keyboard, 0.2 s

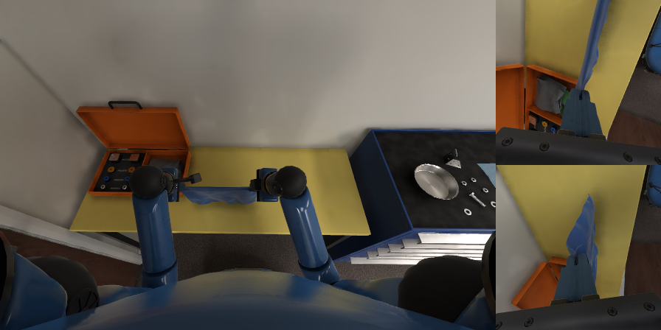R 23 623 304, -34 87 36, 0 38 -92, 3. L -228 622 303, 0 92 38, 0 38 -92, 2. Base. Head 0 57. Camera 886, 0 85 53, 100 0 0

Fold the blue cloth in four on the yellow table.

R> z3 L> x2 B -51 0 0.1
